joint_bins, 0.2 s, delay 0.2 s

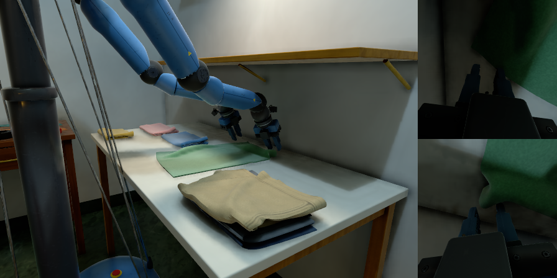R joints -9 30 47 -6 -48 164, 704 -138 39, 50 0 -86, -40 88 -24, 28. L joints -12 32 46 -7 -52 -75, 693 102 39, 45 0 -89, -89 1 -45, 25. Torso joints 746. Base. Camera -110 -905 350, 52 82 -25, 84 -54 0

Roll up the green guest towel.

128 120 144 128 121 118 77 128 120 146 129 121 126 75 128 128 128 128
